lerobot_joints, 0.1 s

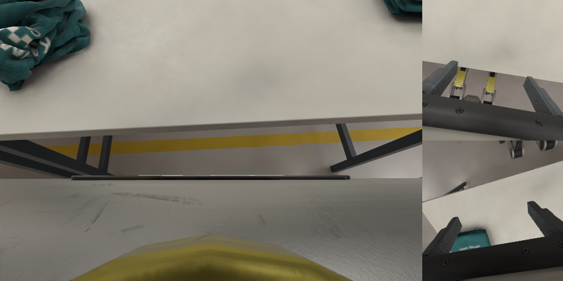R joints 14 141 16 94 -33 110 -164, 269 -340 1179, 0 0 -100, 0 100 0, 110. L joints 131 0 -98 67 130 -99 67, 401 -50 1083, 0 0 -100, 0 -100 0, 110. Torso joints 286. Base. Head 0 69. Camera 96 0 1133, 36 0 -93, 0 -100 0
{"right_j1.pos": 13.8, "right_j2.pos": 141.5, "right_j3.pos": 16.2, "right_j4.pos": 94.2, "right_j5.pos": -33.3, "right_j6.pos": 110.0, "right_j7.pos": -163.8, "right_grip.pos": 100, "left_j1.pos": 130.7, "left_j2.pos": 0.4, "left_j3.pos": -97.7, "left_j4.pos": 67.0, "left_j5.pos": 130.3, "left_j6.pos": -99.4, "left_j7.pos": 67.3, "left_grip.pos": 100, "t1.pos": 286.0, "forward.pos": 0.0, "left.pos": 0.0, "turn_left.pos": 0.0, "pan.pos": -0.1, "tilt.pos": 68.6}

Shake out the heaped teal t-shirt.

{"right_j1.pos": 14.1, "right_j2.pos": 141.0, "right_j3.pos": 16.0, "right_j4.pos": 95.2, "right_j5.pos": -33.5, "right_j6.pos": 109.5, "right_j7.pos": -163.4, "right_grip.pos": 100, "left_j1.pos": 130.3, "left_j2.pos": 0.7, "left_j3.pos": -97.9, "left_j4.pos": 67.9, "left_j5.pos": 130.1, "left_j6.pos": -98.8, "left_j7.pos": 67.6, "left_grip.pos": 100, "t1.pos": 310.4, "forward.pos": -0.1, "left.pos": 0.0, "turn_left.pos": 0.0, "pan.pos": -0.3, "tilt.pos": 68.5}
